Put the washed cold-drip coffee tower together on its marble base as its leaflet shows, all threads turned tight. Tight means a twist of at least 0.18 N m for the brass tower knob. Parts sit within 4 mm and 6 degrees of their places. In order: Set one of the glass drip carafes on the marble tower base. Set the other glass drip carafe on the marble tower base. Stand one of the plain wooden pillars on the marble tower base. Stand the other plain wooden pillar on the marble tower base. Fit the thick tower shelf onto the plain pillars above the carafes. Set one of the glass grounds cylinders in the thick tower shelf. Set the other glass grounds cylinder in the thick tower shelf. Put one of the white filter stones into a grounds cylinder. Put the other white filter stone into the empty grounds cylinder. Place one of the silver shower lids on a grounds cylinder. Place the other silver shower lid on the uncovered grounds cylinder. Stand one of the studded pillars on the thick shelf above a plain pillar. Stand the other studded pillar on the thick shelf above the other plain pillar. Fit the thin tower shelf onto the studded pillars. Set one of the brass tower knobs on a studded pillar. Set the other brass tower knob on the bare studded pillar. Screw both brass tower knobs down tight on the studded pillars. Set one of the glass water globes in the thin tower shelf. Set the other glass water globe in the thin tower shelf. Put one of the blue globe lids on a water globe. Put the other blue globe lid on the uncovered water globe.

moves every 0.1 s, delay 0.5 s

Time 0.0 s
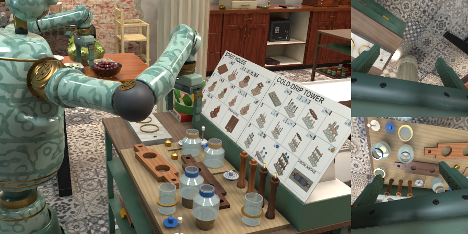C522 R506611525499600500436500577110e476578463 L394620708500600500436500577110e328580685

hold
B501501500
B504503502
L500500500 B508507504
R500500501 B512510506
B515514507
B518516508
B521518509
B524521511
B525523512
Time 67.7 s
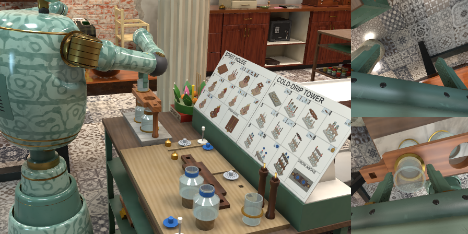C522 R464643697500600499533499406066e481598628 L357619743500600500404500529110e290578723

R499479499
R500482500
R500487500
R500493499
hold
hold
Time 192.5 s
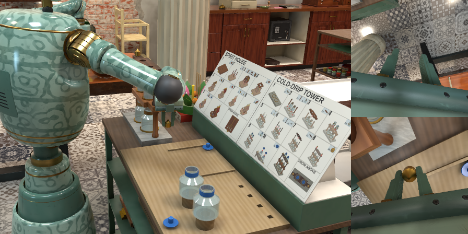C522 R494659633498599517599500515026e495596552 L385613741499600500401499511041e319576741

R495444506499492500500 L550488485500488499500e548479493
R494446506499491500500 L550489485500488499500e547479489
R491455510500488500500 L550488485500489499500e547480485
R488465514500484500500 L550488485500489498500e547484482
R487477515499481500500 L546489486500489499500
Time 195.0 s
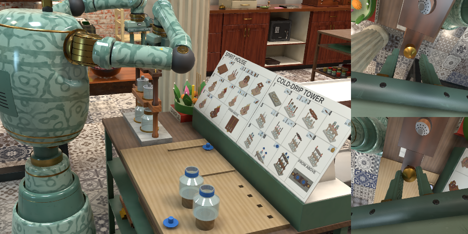C522 R480607651486598511565501576026e504584582 L454606721500600500410500456041e383559726

L500499500
hold
hold
R500501499500500500515 L500499499
R500501499499500499500
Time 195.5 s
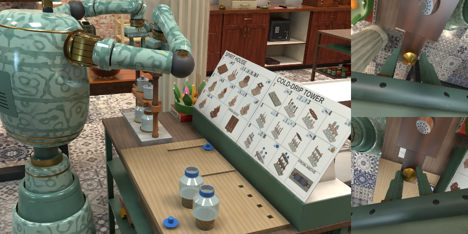C522 R480610651486598511565501576026e504586582 L454610720500600500410500456041e383562727

R500501500497500496500
R500500500495500492500 L500500499
R500499499494500491500
R500498499494500491500
R500499499496500494500
hold
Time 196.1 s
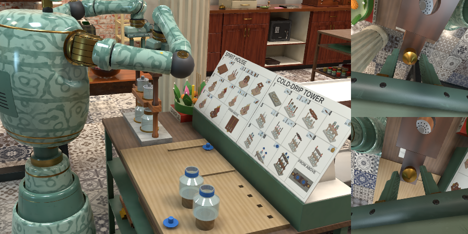C522 R480611651486599510565501576041e504586582 L454610720500600500410500456041e383561727

hold
R500499500
R500499500
L499499500
hold
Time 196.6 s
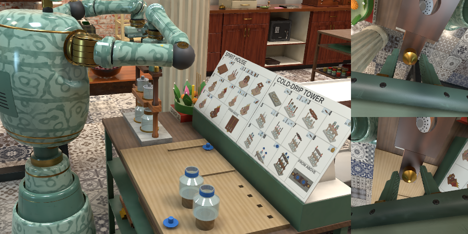C522 R481611650500600500565500576041e505580587 L454610720500600500410500456041e383562727

hold
L499499499
hold
hold
R499500500500500500478 L500500500500500500478
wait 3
R500500499500512500500 L500500499500512500492
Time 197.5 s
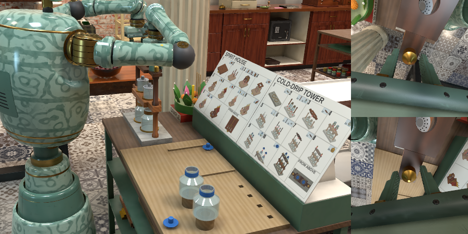C522 R481611650500600500565500576041e505580587 L454610720500600500410500456041e383561727

R500500499500532500492 L499500499500532500500
R500500500500546500500 L499500500500546500500
R499500500500551500500 L500500500500551500500
R499500500500551500500e500489497 L500500500500551500500
R500500499500551501500 L500500499500551500500
